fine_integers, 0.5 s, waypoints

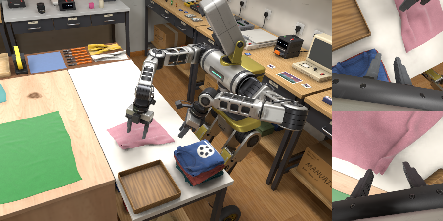R 542 49 935, 16 1 -99, -67 74 -10, 66. L 402 199 1009, 29 -28 -91, -61 -79 6, 29. Base. Camera 905 961 1767, -39 -71 -58, -89 45 5
54154,4944,93451,-10833,27895,-731,6597,40150,19879,100860,27580,-9183,5497,2884,0,0,0

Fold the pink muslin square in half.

57007,4567,93576,-5423,28545,565,4395,39270,13938,97960,30222,-3702,6572,2884,-2,-2,-4
